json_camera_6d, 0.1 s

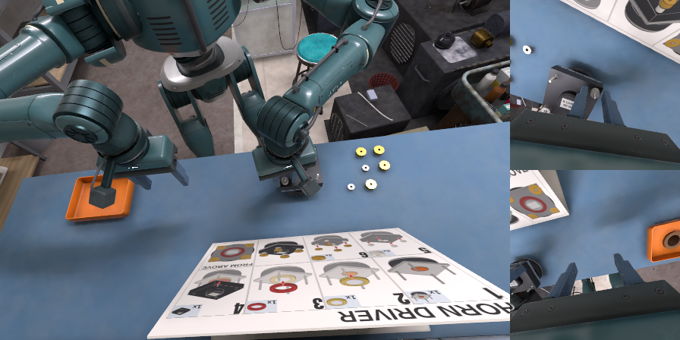R -179 22 492, 12 45 88, -99 11 8, 68. L 67 20 552, 13 44 89, -96 27 1, 27. Base. Camera 587, -13 -44 -89
{"right": {"position": [-0.179, 0.022, 0.492], "rotation": [0.057, 0.887, -0.459, -0.991, 0.107, 0.083], "gripper": 0.068}, "left": {"position": [0.067, 0.020, 0.552], "rotation": [0.233, 0.859, -0.456, -0.964, 0.265, 0.007], "gripper": 0.027}, "base": [0.000, 0.000, 0.000]}

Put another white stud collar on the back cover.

{"right": {"position": [-0.179, 0.022, 0.491], "rotation": [0.057, 0.887, -0.459, -0.991, 0.107, 0.083], "gripper": 0.068}, "left": {"position": [0.065, 0.015, 0.541], "rotation": [0.233, 0.859, -0.456, -0.964, 0.265, 0.007], "gripper": 0.027}, "base": [0.000, 0.000, 0.000]}
